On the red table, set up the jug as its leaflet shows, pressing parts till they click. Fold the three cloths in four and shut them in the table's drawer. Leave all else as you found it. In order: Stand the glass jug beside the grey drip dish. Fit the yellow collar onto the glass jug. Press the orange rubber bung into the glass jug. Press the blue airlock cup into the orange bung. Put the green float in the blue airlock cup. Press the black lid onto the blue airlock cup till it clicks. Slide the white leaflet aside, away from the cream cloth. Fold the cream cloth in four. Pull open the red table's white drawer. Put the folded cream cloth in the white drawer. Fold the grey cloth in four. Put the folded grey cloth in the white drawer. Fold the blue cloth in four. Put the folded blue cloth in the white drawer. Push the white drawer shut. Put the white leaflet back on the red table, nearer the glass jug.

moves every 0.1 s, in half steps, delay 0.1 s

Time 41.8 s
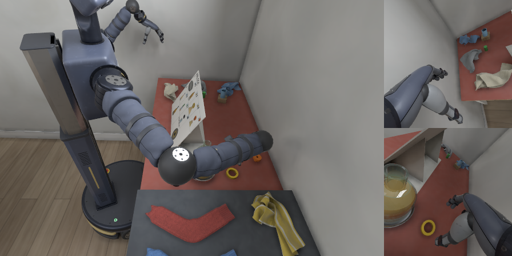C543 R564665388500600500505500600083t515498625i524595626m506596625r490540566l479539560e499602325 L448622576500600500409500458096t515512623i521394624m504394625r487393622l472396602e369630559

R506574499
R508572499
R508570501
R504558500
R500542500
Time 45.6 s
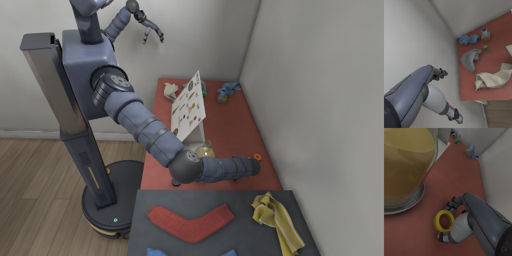C543 R565699388500600500505500600053t515509625i524577626m506578625r490540566l479539560e504615334 L448622576500600500409500458096t515512623i521394624m504394625r487393622l472396602e369630559

Rt501519498i499492499m500493498r500500497l501501497
Rt501518498i499489499m500490498r500500497l501501497
R500500502r500500497
Rt501518498r500500497l500500498 L500500500
Rr500500497l500500498
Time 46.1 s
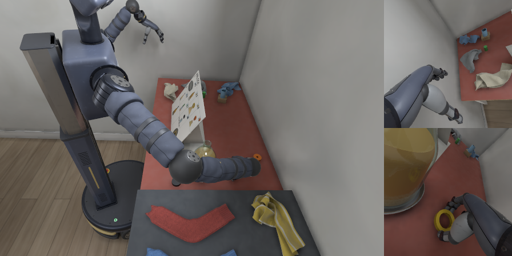C543 R565699388500600500505500600050t515512624i524577626m507577625r490540561l479540555e505615334 L448622576500600500409500458096t515512623i521394624m504394625r487393622l472396602e369630559

hold
R500492500r500501497l500501498
R500484500
R500478500
R500476500r499501499l500501499
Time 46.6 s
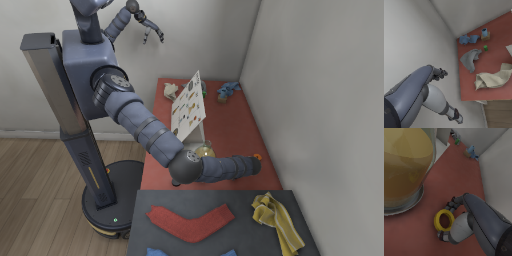C543 R565697388500600499505501600050t515511624i524577626m507577625r490541557l479541552e504614333 L448622576500600500409500458096t515512623i521394624m504394625r487393622l472396602e369630559

R500464500
R500450498
R500442498r500502499l500500499
R500446500
R500466502
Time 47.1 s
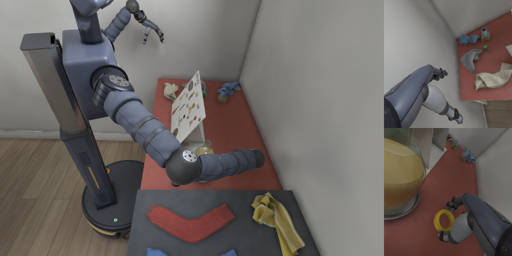C543 R565685388500600499505501600050t515511624i524577626m507577625r490543556l478542551e502610330 L448622576500600500409500458096t515512623i521394624m504394625r487393622l472396602e369630559

R500488500
hold
hold
R500488500502504500500
R500474500502508500500
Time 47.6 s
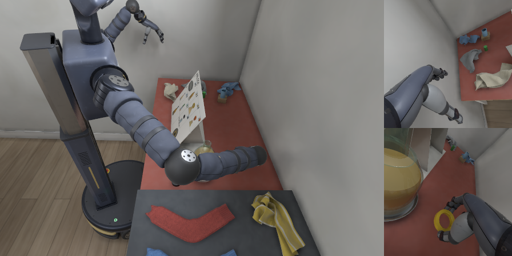C543 R565682388500600500505500600050t515511624i524577626m507577625r490543556l478542551e502608329 L448622576500600500409500458096t515512623i521394624m504394625r487393622l472396602e369630559

R500466500502510500500e490480487
R500462500500510500500
R500458500500512500500
R498456500500514500500
R496452500500514500500
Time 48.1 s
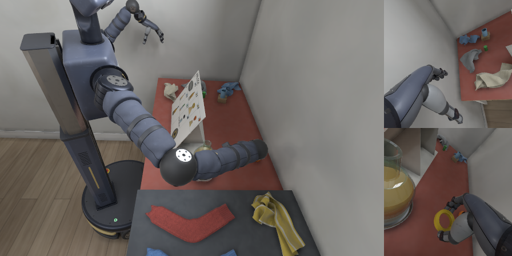C543 R565672388500600500515500599050t515511624i524577626m507577625r490543556l478542551e499604326 L448622576500600500409500458096t515512623i521394624m504394625r487393622l472396602e369630559

R494448501500514500500
R490446499500516502500
R486446500500516502500
R482444502500516500500
R478444500500518500500
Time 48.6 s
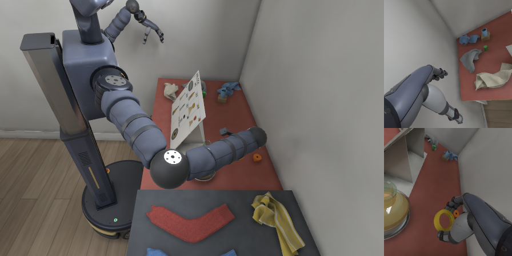C543 R563658388500600500529500596050t515511624i524577626m507577625r490543556l478542551e494600321 L448622576500600500409500458096t515512623i521394624m504394625r487393622l472396602e369630559

R470446501500518500500
R466450502500518500500
R460456502500516502500
R456460503500516502500
R450468504500518500500
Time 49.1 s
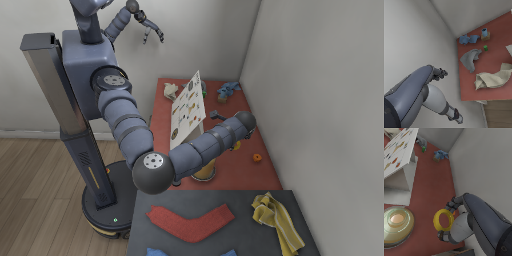C543 R554644389500600500545500589050t515512624i524577626m507576625r490543556l478542551e486596315 L448622576500600500409500458096t515512623i521394624m504394625r487393622l472396602e369630559

R446478506500518500500t502519498m500494499
R444488506500516500500
R446494506500514500500
R450502506500514502500
R454510503500514502500
